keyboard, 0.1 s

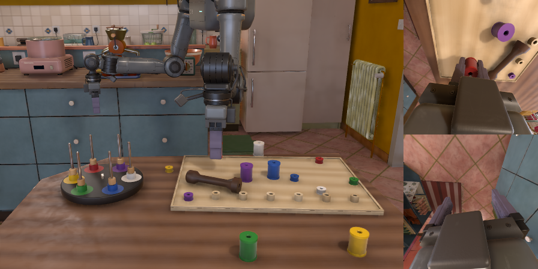R -484 409 1628, 0 100 0, -28 0 96, 94. L 34 330 855, -1 100 -6, -10 -7 -99, 28. Base. Camera 1247, 0 31 95, 100 1 0

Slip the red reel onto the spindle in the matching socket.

L> a21 r10 s2 k1 j1 x4
